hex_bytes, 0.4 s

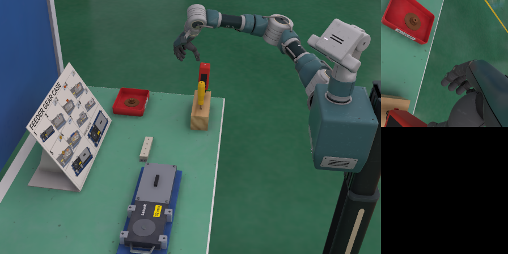R 24 990 1765, 37 92 15, -83 25 50, 62, tips 15 9 125, 21 85 126, 4 86 126, -12 86 122, -27 87 109. Base. Camera 1236, 2 60 80, 100 -3 0

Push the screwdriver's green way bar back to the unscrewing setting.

7F960F85252E62B6A85B2800800800800800800800800800800800800800800800800800800
